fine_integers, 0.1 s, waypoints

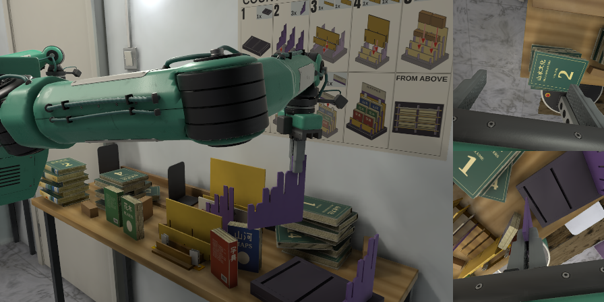R 528 -515 1055, 0 2 -100, -45 -89 -2, 3. L 442 490 1096, 1 0 -100, 0 -100 0, 110. Base. Camera -147 -945 1283, 70 67 -24, 69 -73 -1
52763,-51542,105529,-30331,7256,106,289,44232,49023,109600,31402,5,151,11000,0,0,0

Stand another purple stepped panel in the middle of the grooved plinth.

52759,-58027,102372,-31149,2847,60,0,44138,49084,109616,31403,10,14,11000,13,-12,-1
